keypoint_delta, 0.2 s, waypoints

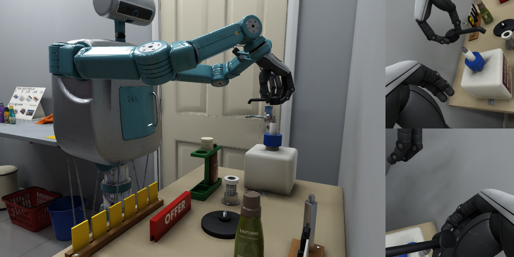R 253 52 827, 1 100 0, 99 -1 14, 23, tips 15 26 124, 21 64 125, 3 64 125. L 283 55 1017, 0 100 0, -26 0 97, 61, tips 15 -9 124, 21 -84 125, 4 -85 126. Base. Camera 333, 0 17 98, 100 -1 0

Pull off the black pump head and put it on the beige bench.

R497502485515500503486500498t502527490i499484494m501490496 L500500500499500505501500496t500500500i500499500m500500500 B500500500
